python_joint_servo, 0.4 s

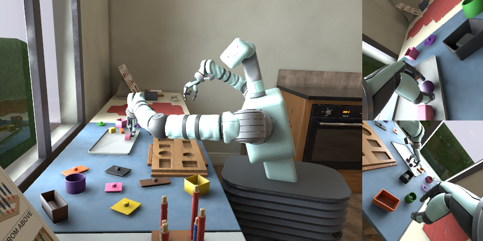R joints 21 95 26 116 129 -90 32, 480 -344 972, 1 1 -100, 86 50 1, 18, tips 13 18 104, 12 61 105, 6 36 62. L joints 98 24 -56 59 88 -72 28, 693 -62 829, 1 -1 -100, -71 71 -1, 22, tips 13 -15 105, 13 -63 105, 5 -37 63. Torso joints 105. Base. Camera 114 1103 1247, 26 -93 -26, -96 -28 5
right.servo_j([0.375, 1.659, 0.459, 2.022, 2.259, -1.568, 0.565])
right.gripper.move(0.018)
right.move_thumb(0.013, 0.018, 0.104)
right.move_index(0.012, 0.061, 0.105)
right.move_middle(0.006, 0.036, 0.062)
left.servo_j([1.715, 0.413, -0.978, 1.023, 1.543, -1.254, 0.486])
left.gripper.move(0.022)
left.move_thumb(0.013, -0.015, 0.105)
left.move_index(0.013, -0.063, 0.105)
left.move_middle(0.005, -0.037, 0.063)
torso.move(0.105)
base.move(0.000, 0.000, 0.000)

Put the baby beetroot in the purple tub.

right.move_middle(0.006, 0.037, 0.062)
left.gripper.move(0.014)
left.move_thumb(0.013, -0.020, 0.105)
left.move_index(0.013, -0.058, 0.105)
left.move_middle(0.005, -0.036, 0.062)
